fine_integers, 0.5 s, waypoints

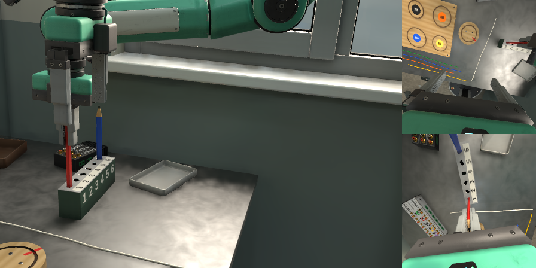R 703 -119 161, 0 0 -100, -100 0 0, 7. L 593 55 283, 0 0 -100, 0 -100 0, 110. Camera 331 630 457, 15 -94 -32, -98 -18 6
70304,-11916,16070,-22124,22230,25,688,59276,5506,28320,-31411,-10,36,11000

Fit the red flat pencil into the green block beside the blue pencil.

70263,-12832,21094,-24089,20118,-2,1,59272,5484,28340,-31404,-13,15,11000
